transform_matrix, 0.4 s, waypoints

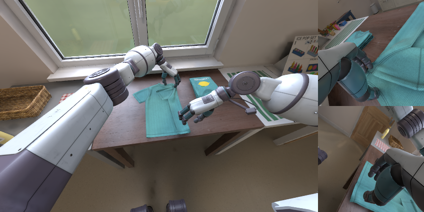R 467 -200 113, 1 18 -98, 1 98 18, 43, tips 21 26 153, 30 90 155, 6 90 155. L 845 -187 23, -2 -7 -100, 48 88 -7, 57, tips 22 -20 153, 30 -98 154, 6 -95 154. Base. Head -8 52. Camera 227 -11 563, 61 -9 -79, -14 -99 0
right matrix: -1.000 0.005 0.010 0.467 0.007 0.983 0.181 -0.200 -0.009 0.181 -0.983 0.113; gripper: 0.043; thumb: 0.021 0.026 0.153; index: 0.030 0.090 0.155; middle: 0.006 0.090 0.155
left matrix: -0.878 0.478 -0.024 0.845 0.478 0.875 -0.072 -0.187 -0.014 -0.075 -0.997 0.023; gripper: 0.057; thumb: 0.022 -0.020 0.153; index: 0.030 -0.098 0.154; middle: 0.006 -0.095 0.154
base: 0.000 0.000 0.000
head: -0.140 0.906

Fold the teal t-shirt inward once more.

left matrix: -0.877 0.480 -0.024 0.845 0.481 0.874 -0.074 -0.186 -0.014 -0.077 -0.997 0.022; gripper: 0.028; thumb: 0.022 -0.041 0.150; index: 0.030 -0.084 0.152; middle: 0.006 -0.090 0.153
head: -0.141 0.906
